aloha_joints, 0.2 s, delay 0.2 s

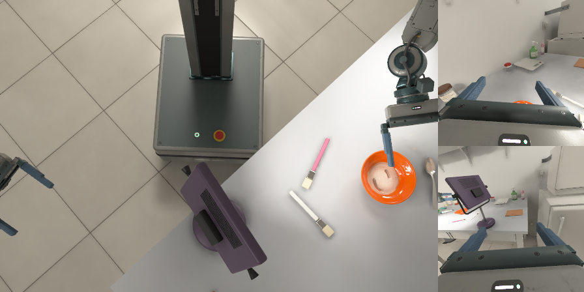R joints -4 37 87 -61 59 -88, 535 -340 195, 53 83 -18, 83 -55 -5, 110. L joints -45 50 114 -79 -33 -69, 397 490 197, 97 16 -18, 11 -96 -27, 110. Torso joints 878. Camera 578 66 1030, -22 -1 -97, -4 100 0
[-0.782, 0.866, 1.982, -1.378, -0.571, -1.211, 1.00, -0.068, 0.647, 1.513, -1.065, 1.021, -1.538, 1.00, 0.878]

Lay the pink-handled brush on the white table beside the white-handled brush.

[-0.802, 0.858, 1.967, -1.418, -0.434, -1.148, 0.63, -0.068, 0.647, 1.514, -1.066, 1.021, -1.537, 1.00, 0.878]
